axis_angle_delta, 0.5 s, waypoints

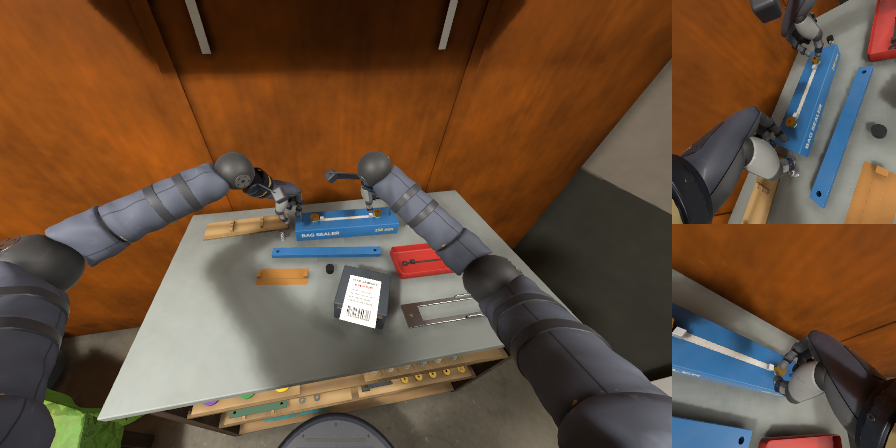R 676 -106 116, 3 -13 -99, 99 -13 5, 4, tips 16 33 122, 16 60 123, 6 44 73, -10 40 65, -21 39 58. L 614 124 129, 4 -1 -100, -80 60 -4, 13, tips 15 -27 124, 15 -67 125, 6 -43 74, -10 -40 66, -22 -39 60. Base. Head 0 43. Camera 133 0 548, 73 0 -68, 0 -100 0

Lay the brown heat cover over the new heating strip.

right position: -13.3 14.4 -2.5; rotation: 0.94 0.05 0.33 19.3; gripper: 1.5; thumb: -0.1 -0.8 0.2; index: -0.1 0.7 0.2; middle: 0.0 0.0 0.2; ring: 0.0 0.0 0.1; little: 0.0 0.0 0.1
left position: -8.6 7.0 -3.9; rotation: -0.36 0.21 0.91 31.7; gripper: 1.5; thumb: 0.0 0.1 0.0; index: 0.0 -0.1 0.0; middle: 0.0 0.0 0.0; ring: 0.0 0.0 0.0; little: 0.1 0.0 0.0
base: 0.0 0.0 0.0
head: 0.1 0.0
